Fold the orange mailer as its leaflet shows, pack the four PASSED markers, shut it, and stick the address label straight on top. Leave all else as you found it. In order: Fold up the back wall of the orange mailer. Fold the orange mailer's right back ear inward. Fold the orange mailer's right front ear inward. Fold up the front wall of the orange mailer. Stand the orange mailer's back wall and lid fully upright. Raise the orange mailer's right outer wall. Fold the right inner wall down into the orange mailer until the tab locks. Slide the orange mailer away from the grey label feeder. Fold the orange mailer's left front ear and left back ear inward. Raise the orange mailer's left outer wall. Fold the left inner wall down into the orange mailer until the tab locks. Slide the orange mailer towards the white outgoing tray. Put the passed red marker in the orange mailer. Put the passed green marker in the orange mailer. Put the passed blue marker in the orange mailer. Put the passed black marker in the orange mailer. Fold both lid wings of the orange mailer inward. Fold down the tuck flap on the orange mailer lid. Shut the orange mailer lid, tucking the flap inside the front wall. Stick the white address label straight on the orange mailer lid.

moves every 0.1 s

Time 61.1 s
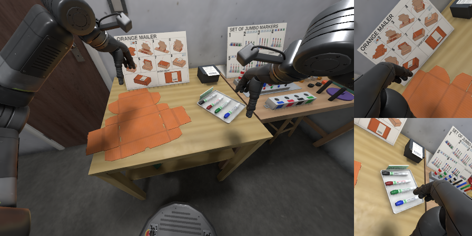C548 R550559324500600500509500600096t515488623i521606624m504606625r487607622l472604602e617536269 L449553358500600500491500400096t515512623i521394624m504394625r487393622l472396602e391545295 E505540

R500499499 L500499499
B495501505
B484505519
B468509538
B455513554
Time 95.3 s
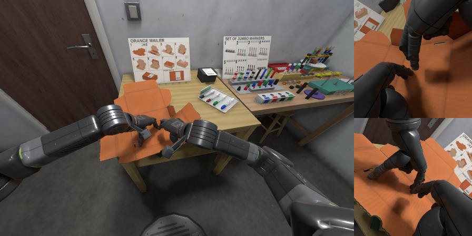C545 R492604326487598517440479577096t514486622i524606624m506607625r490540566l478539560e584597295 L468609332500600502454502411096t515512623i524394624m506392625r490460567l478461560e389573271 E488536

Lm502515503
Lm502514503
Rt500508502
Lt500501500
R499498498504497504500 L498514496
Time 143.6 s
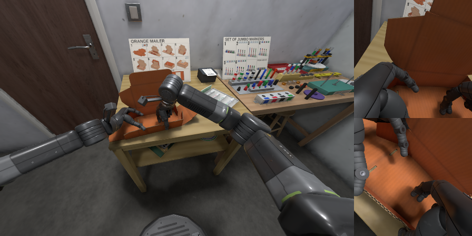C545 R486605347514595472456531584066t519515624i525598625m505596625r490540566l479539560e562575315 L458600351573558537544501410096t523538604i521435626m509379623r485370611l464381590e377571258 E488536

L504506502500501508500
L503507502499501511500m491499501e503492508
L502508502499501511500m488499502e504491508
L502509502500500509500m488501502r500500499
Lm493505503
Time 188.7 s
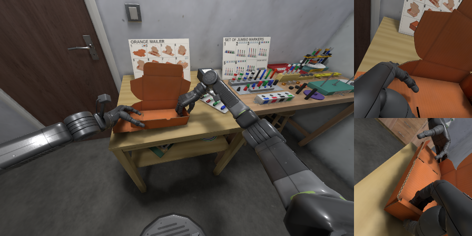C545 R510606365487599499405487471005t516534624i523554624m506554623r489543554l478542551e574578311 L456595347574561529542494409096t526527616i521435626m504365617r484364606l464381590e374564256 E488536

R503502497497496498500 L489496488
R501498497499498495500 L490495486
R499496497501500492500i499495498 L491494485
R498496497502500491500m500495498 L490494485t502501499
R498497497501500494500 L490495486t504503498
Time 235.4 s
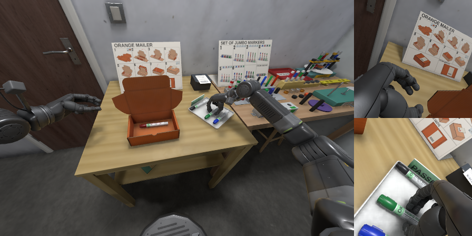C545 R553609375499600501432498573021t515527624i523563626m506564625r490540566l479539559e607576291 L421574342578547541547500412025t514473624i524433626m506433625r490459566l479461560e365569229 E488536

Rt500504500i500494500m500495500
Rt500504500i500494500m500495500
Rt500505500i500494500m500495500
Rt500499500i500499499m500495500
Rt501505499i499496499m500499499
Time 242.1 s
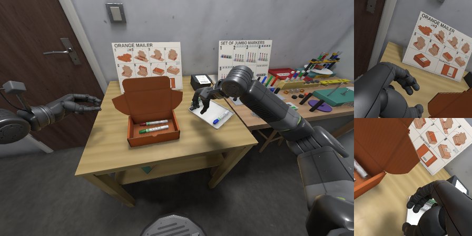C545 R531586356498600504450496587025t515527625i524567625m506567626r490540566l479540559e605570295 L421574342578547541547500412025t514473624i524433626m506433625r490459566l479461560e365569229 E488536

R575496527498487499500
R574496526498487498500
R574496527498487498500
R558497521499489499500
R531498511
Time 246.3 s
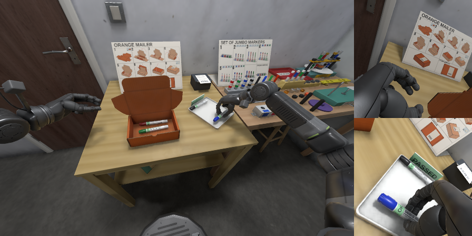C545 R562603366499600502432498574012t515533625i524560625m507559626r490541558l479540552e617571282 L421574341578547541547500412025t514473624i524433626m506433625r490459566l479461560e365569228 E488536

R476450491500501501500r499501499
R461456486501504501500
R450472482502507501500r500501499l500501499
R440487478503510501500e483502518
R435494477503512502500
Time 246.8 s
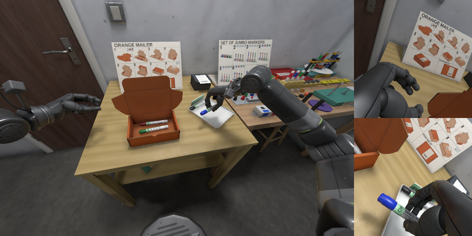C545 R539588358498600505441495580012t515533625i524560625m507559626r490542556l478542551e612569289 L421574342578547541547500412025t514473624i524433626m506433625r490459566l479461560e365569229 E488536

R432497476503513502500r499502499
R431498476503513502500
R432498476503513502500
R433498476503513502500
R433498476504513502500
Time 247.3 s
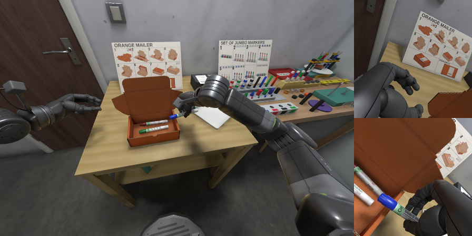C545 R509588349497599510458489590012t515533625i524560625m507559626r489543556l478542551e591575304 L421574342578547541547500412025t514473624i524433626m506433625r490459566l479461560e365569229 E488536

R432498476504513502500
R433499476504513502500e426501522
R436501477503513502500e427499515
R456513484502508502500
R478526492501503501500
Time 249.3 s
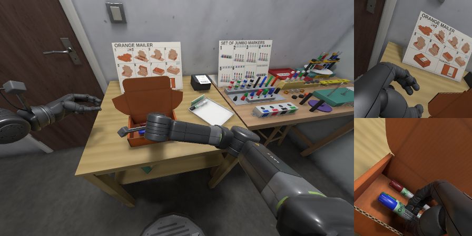C545 R475605337496598517478483596012t515532625i524560625m507559626r489543556l478542551e558586309 L421574342578547541547500412025t514473624i524433626m506433625r490459566l479461560e366569229 E488536

Rt500499500i500501500m500501500
Rt500499500i500501500m500501500
Rt500499500i500502500m500502500
Rt500498500i500503500m500502500
Rt500495499i500506500m500507499r500499501l500499501
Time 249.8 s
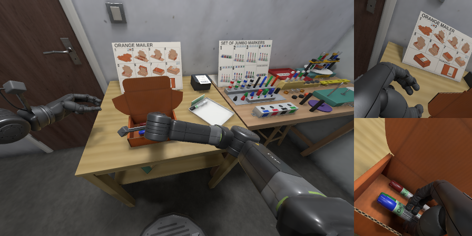C545 R475605338496598517478483596017t515530625i524562625m507562626r489543556l478542551e558586309 L421574342578547541547500412025t514473624i524433626m506433625r490459566l479461560e366569229 E488536

Rt500496499i500504500m500505499l500500503
Rt500498500r500498506l500499503
Rr500499504l501498505
Rr500499506l501498504
Rr500499505l500500503
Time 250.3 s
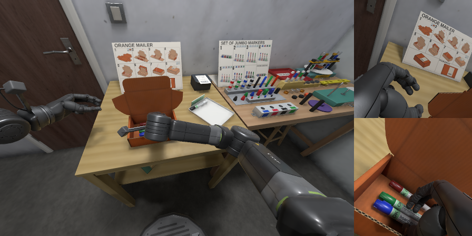C545 R475605338496598517478483596025t515526625i524566625m507567625r490541562l478539557e558586309 L421574342578547541547500412025t514473624i524433626m506433625r490459566l479461560e366569229 E488536

Rl501500502
Rl501500502
R503496499r500500501e501495502
R507483500
R513469502
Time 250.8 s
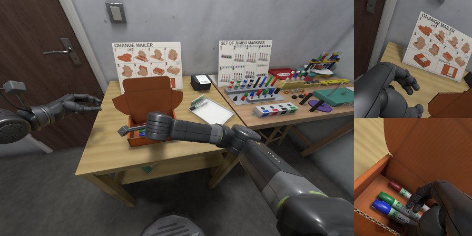C545 R476603338496598517478482596025t515526625i524566625m507567625r490540566l479539559e559584310 L421574342578547541547500412025t514473624i524433626m506433625r490459566l479461560e366569229 E488536

R516461503
R520462504
R537473510498497499500
R556485516497493499500e558489492
R569493521496490498500
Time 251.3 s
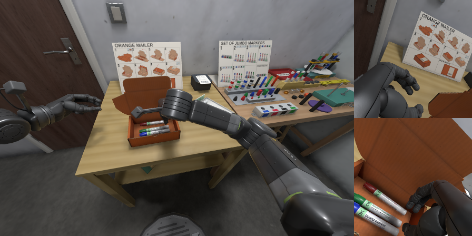C545 R491589342497599515474485595025t515526625i524566625m507567625r490540566l479539559e572577311 L421574342578547541547500412025t514473624i524433626m506433625r490459566l479461560e366569229 E488536

R570493522496489498500
R564493528496489498500
R557494537496490499500
R548496549496490499500
R542496558496489498500
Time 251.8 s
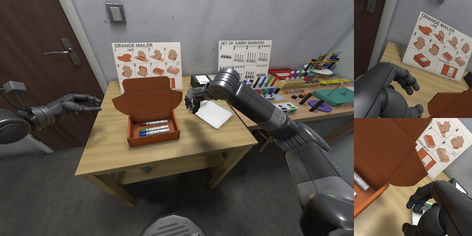C545 R518587355497600508458491590025t515526625i524566625m507567625r490540566l479539559e597572301 L421574342578547541547500412025t514473624i524433626m506433625r490459566l479461560e365569229 E488536

R538495563497489498500
R537495564497489498500
R534496560498490498500
R532496557498491498500
R523497540499493498500
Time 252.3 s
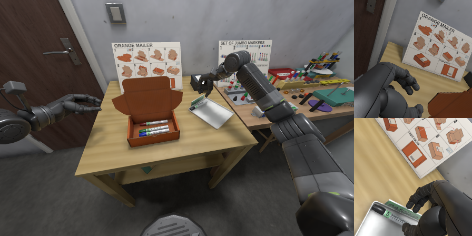C545 R538585388499600501441499581025t515526625i524566625m507567625r490540566l479539559e590566307 L421574342578547541547500412025t514473624i524433626m506433625r490459566l479461560e365569228 E488536

R511498519
R502499503500499499500
hold
hold
hold
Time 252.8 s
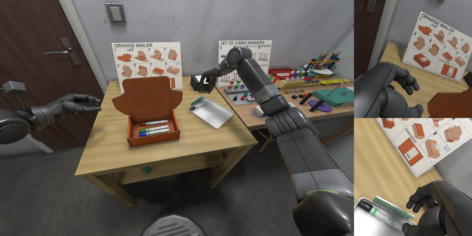C545 R541585393500600500438500579025t515526625i524566625m507567625r490540566l479539559e587563309 L421574342578547541547500412025t514473624i524433626m506433625r490459566l479461560e365569228 E488536

hold
R499500499
hold
hold
hold
R498510494511504500500t500503499i499498500m499497500
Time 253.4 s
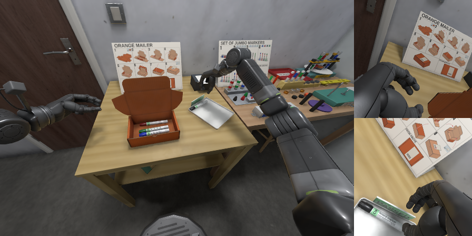C545 R541585393500600500438500579025t515526625i524566625m507567625r490540566l479539559e587563309 L421574342578547541547500412025t514473624i524433626m506433625r490459566l479461560e365569228 E488536

R495522488522507499500t501506499i499499500m499498500
R493531482529508499500t500501500i500501500m500501500e541536465
R491531482530508500500t500506499i500498500m500498499r500500499e533533465
R491534487522505501500t500499500i500500501m500499500r501500500e518528474
R493534496t500502500i500499500e504522487
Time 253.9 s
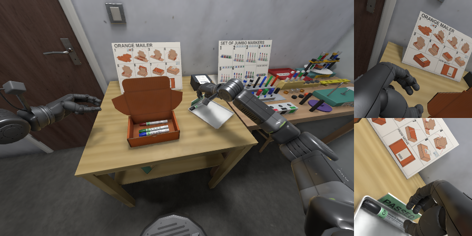C545 R537599389503592540448467579017t515532624i524565625m506564625r490540566l479539559e601579295 L421574342578547541547500412025t514473624i524433626m506433625r490459566l479461560e365569229 E488536

R497528501t500498501r500500501e498513496
R499519501
R503507497t500498500
R506502492
R510499487
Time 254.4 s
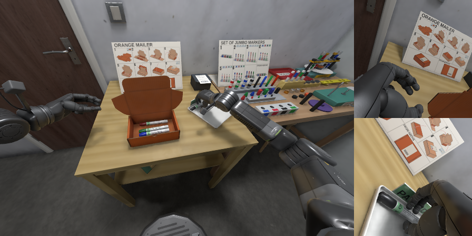C545 R537607388503591542448466579020t515530624i524565625m506564625r490540566l479539559e603582292 L421574341578547541547500412025t514473624i524433626m506433625r490459566l479461560e365569228 E488536

R513498483
R516493481
R515486482
R512475494491498500500
R506464510481495500500
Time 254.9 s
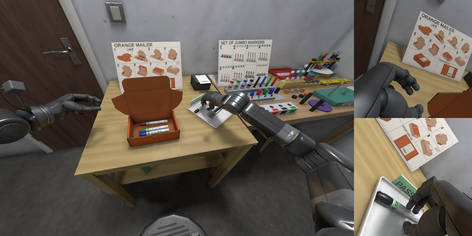C545 R544603381503592538448469579020t515529624i524565625m506564625r490540566l479539559e610578288 L421574342578547541547500412025t514473624i524433626m506433625r490459566l479461560e365569229 E488536

R503455522474493500500
R500456523472491500500
R499461518476492501500
R498476509486495501500
hold
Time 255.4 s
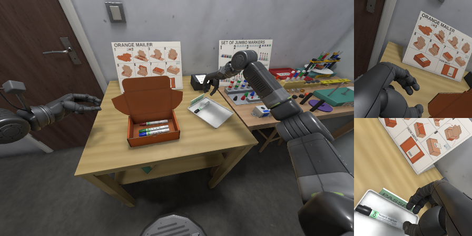C545 R544584388500600500438500579020t515529624i524565625m506564625r490540566l479539559e594563305 L421574341578547541547500412025t514473624i524433626m506433625r490459566l479461560e365569228 E488536

hold
hold
R501500499
hold
R499504498501499501500t500495500i500505500m500505500
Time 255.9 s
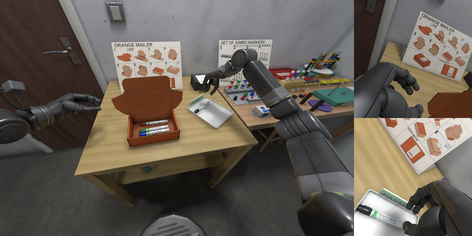C545 R544585388500600500438500579020t515529624i524565625m506564625r490540566l479539559e593563306 L421574341578547541547500412025t514473624i524433626m506433625r490459566l479461560e365569228 E488536

R494516495504495503500
R490529492506492505500
R488535491507491506500i500501500
R490535492506492505500
R494535495503495503500
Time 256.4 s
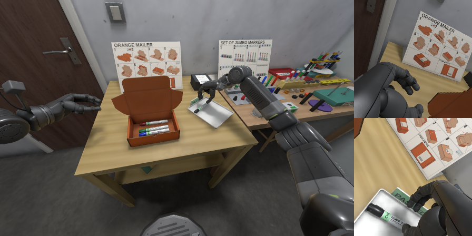C545 R540598386493599508430489571030t515524624i524569625m506569625r490540566l479539559e597573301 L421574341578547541547500412025t514473624i524433626m506433625r490459566l479461560e365569228 E488536

R498532498
R499523499
R500512499
R501504499
hold
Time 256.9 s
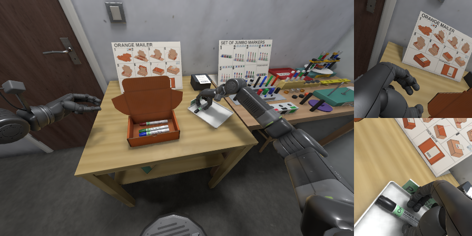C545 R539608386491599509429488569030t515524624i524569625m506569625r490540566l479539559e597577299 L421574341578547541547500412025t514473624i524433626m506433625r490459566l479461560e365569228 E488536

hold
hold
Rt500503500i500496500m500496500
Rt500504500
Ri500496500m500496500
Rt500504500i500496500m500495500
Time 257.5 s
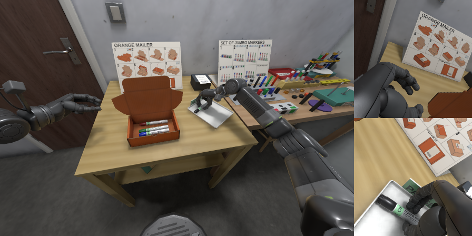C545 R539608386492599508429488569022t515528624i524565625m506565625r490540566l479539559e597577299 L421574342578547541547500412025t514473624i524433626m506433625r490459566l479461560e365569228 E488536

Ri500496500
Rt500503500i500495500m500495500
Rt500503500i500495500m500495500
Rt500504500i500495500m500495500
Rt500501500i500499500m500499500
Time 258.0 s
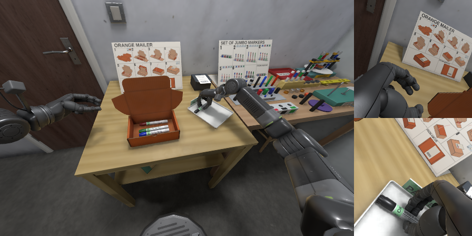C545 R539608386492599509429488569014t515530625i524559626m506559626r490540566l479539559e597577299 L421574342578547541547500412025t514473624i524433626m506433625r490459566l479461560e365569228 E488536

Rt500507498i499498499m500498498r500500498l500500499
Rt501513496i499495498m500495497r500500497l500500497
Rt501516495i499493497m500493497r500500497
Rr500500497l501501497
Ri498492498m499492497r500500497
Rr500500497l501501498
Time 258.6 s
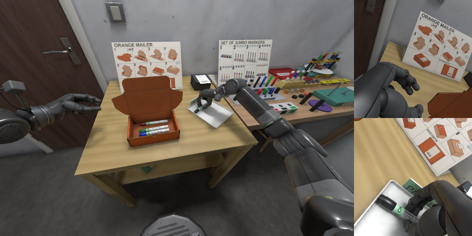C545 R539608386492599508429488569012t515532624i524559625m506559625r490540561l479540555e597578299 L421574341578547541547500412025t514473624i524433626m506433625r490459566l479461560e365569228 E488536

Rr500500497l500500498
hold
R500499499m500493497r500501497l500500498
R500491499
R500480499e501490503
R494462494r499501499l500501499e502483505
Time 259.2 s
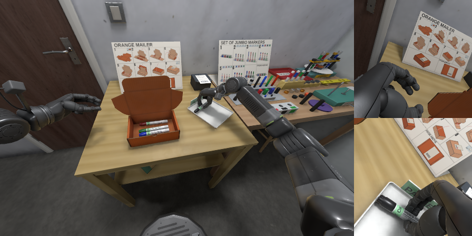C545 R539605385492599508429488569012t515532624i523559626m506558625r490541557l479540552e597576299 L421574341578547541547500412025t514473624i524433626m506433625r490459566l479461560e365569228 E488536

R486450486500501500500
R477453473499504500500
R474467460498507499500i499493497r500501499
R472484449496510498500
R472492443495513497500
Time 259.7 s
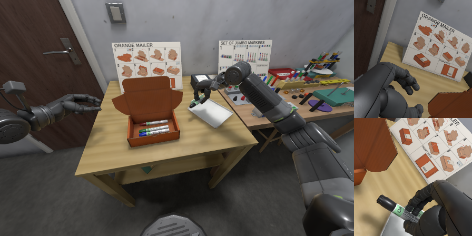C545 R529588371494600507435491575011t515532624i523558625m506558625r490542556l478541551e600570299 L421574342578547541547500412025t514473624i524433626m506433625r490459566l479461560e365569228 E488536

R469497441494514497500
R466497442494514498500
R458498453495514498500
R449498466495515497500
R439499478494515497500e437496533
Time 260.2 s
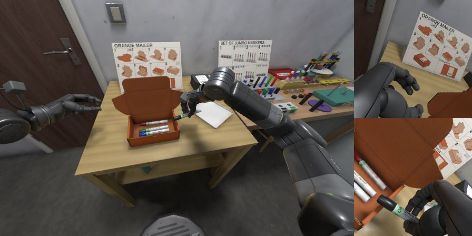C545 R510587346499600499455500589011t515532624i523559625m506558625r490542556l478541551e591571305 L421574342578547541547500412025t514473624i524433626m506433625r490459566l479461560e365569229 E488536

R432499486494515497500
R431499491494514497500
R430501492495514497500e422487517
R446521493497510498500e448492508
R468545494e476510499
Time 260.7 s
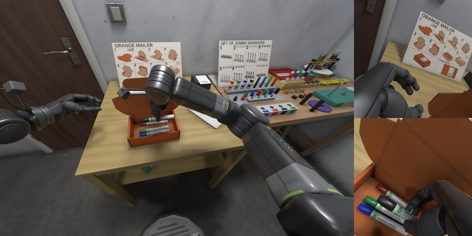C545 R477590341503599490478510597011t515532624i523559625m506558625r490542556l478541551e556566316 L421574342578547541547500412025t514473624i524433626m506433625r490459566l479461560e366569228 E488536

R489550497e496522495
R498534498e501518495
R501514500
hold
R500500499
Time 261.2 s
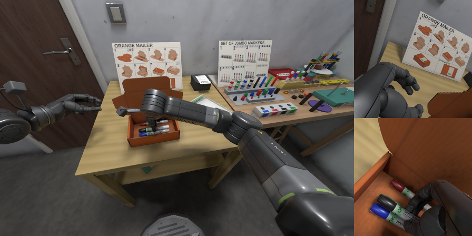C545 R474605340503599490478510597011t515532624i523559625m506558625r490542556l478541551e555573315 L421574342578547541547500412025t514473624i524433626m506433625r490459566l479461560e366569229 E488536

hold
hold
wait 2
R503499499
hold
hold
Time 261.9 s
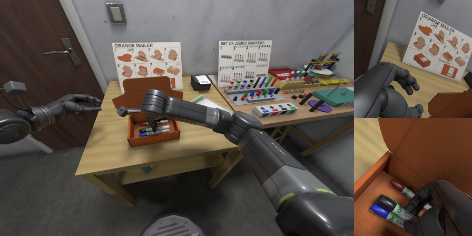C545 R474605340503599490478510597011t515532624i523558625m506558625r490542556l478541551e556573315 L421574342578547541547500412025t514473624i524433626m506433625r490459566l479461560e366569229 E488536

R501498500
hold
hold
Rt501509498i500496499m500496499 L506499501
Rt500502500i500499500m500499500 L510499502500499500500
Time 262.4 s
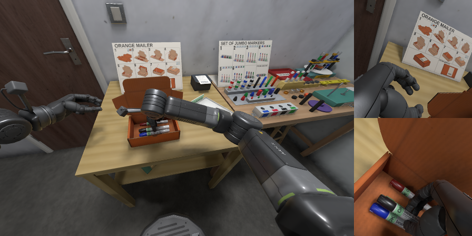C545 R474605341503599490478510597012t515532624i524559625m506559625r490542556l478541551e556573315 L421574342578547541547500412025t514473624i524433626m506433625r490459566l479461560e366569229 E488536

Rt500499500i500501500m500501500 L513499503500498500500
Rt500499500i499501500 L513499503
R501498499t500498499i500502499m500502499 L513499502500498500500
R502496499t500498500i500503500m500503500 L512498502
R507484500t500496500i500506500m500506500r500499502l500499502 L508498501
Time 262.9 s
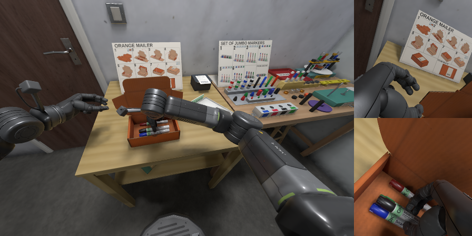C545 R475604340503599490478510597019t515528624i523562625m506562625r490542556l478541551e556573315 L428574344577547543549500413025t514473624i524433626m506433625r490459566l479461560e367572233 E488536

R513471502t500498500r500499504l501497503 L504499500
R516463503r500499503l500498505
R519464503500501502500r500499506
R534469503500503513500m500501500l501499503
R551476505500505525500r500500504l501500502e573513483
